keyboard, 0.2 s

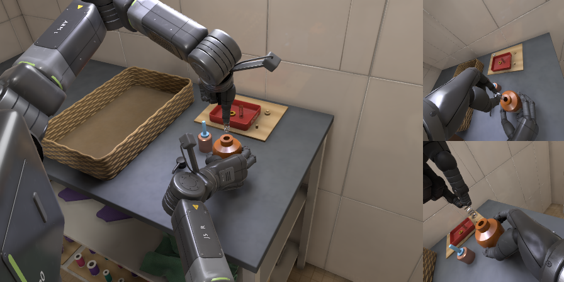R -1 579 663, -8 42 91, 100 0 8, 64, tips 16 8 124, 25 87 125, 8 88 125, -10 43 56, -22 42 51. L 1 465 669, 0 100 1, 2 1 -100, 2, tips 15 -34 124, 16 -57 126, 7 -45 63, -10 -42 56, -22 -41 51. Base. Camera 1472, -4 63 78, 100 7 0

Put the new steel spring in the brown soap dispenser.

R> x15 L> f8 s1 x2
